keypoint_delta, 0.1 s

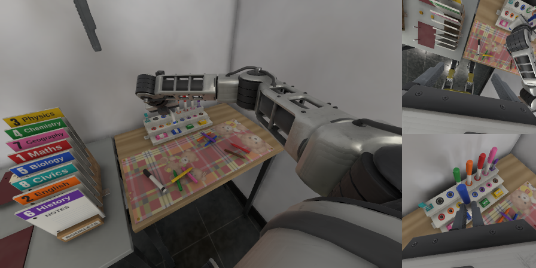R -129 324 544, 10 74 66, 98 -20 7, 13. L -220 40 241, 0 100 0, 81 0 58, 110. Base. Head -36 40. Camera 459, 0 64 77, 100 0 0

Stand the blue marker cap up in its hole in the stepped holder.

R477511513489465533482473529 B500500500 E500499
